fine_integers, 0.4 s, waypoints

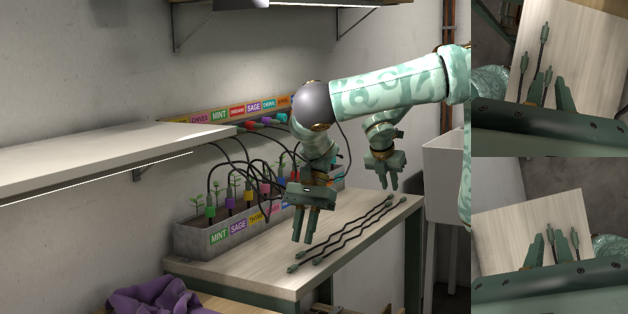R 440 -318 905, 1 -46 -89, -100 -1 0, 21. L 441 226 906, 0 44 -90, 100 0 0, 21. Base. Camera -202 1384 1362, 57 -80 -20, -82 -57 -4
44006,-31783,90469,19609,-19514,4822,2060,44062,22628,90579,-19619,-19680,-4594,2055,0,0,0

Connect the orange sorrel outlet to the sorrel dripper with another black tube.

44136,-31825,87319,19623,-19510,4823,2060,44177,22747,87374,-19617,-19685,-4589,2055,9,10,3
